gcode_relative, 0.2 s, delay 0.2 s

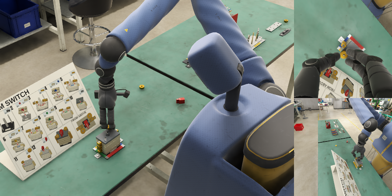R 558 69 112, -1 0 -100, -68 74 0, 13, tips 0 -19 177, 15 17 178, -15 17 178. Base. Camera -477 835 1236, 57 -54 -62, -69 -73 0

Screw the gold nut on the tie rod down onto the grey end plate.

G91 G1 X0.7 Y0.4 Z-0.3 A-0.1 B0.2 C21.1 S13.7
